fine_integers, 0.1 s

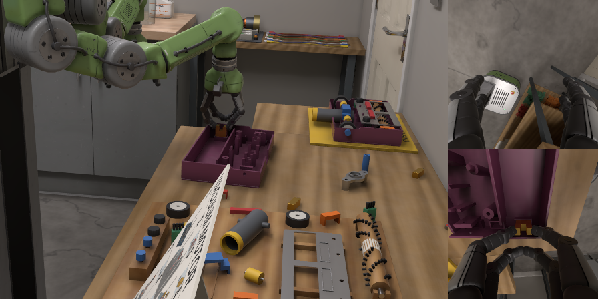R 399 215 51, 0 19 -98, -100 8 1, 21, tips 18 -17 146, 18 19 146, -18 5 141, -18 -5 141. L 91 529 58, 0 0 -100, 92 39 0, 126, tips 18 74 147, 18 -74 147, -18 -74 147, -18 74 147. Base. Camera 518 -1261 524, -7 93 -35, 99 9 4
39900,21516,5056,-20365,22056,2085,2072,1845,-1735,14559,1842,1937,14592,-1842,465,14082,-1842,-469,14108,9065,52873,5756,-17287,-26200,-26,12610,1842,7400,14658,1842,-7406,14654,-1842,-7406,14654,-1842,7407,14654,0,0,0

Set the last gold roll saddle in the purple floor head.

39887,21604,4979,-20368,22062,2086,606,1845,865,13359,1842,-1863,12492,-1842,-1935,12582,-1842,1931,12608,9055,52894,5740,-17283,-26194,-32,12610,1842,7400,14657,1842,-7408,14653,-1842,-7408,14654,-1842,7408,14653,-10,-7,1
